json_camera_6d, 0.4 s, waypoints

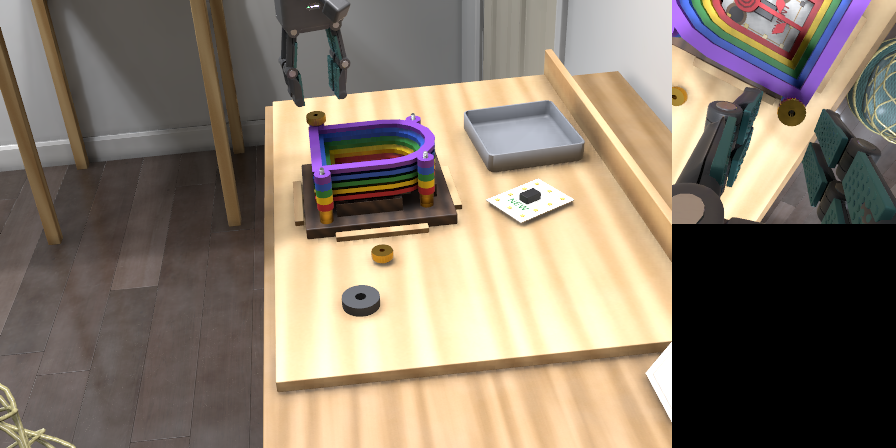R -27 -191 1196, 8 84 54, -96 21 -18, 46. Camera 640, -8 -84 -54
{"arm": {"position": [-0.027, -0.191, 1.196], "rotation": [0.265, 0.502, -0.823, -0.961, 0.206, -0.184], "gripper": 0.046}}

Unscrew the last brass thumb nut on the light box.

{"arm": {"position": [-0.032, -0.186, 1.190], "rotation": [0.007, 0.532, -0.847, -0.997, 0.069, 0.035], "gripper": 0.046}}
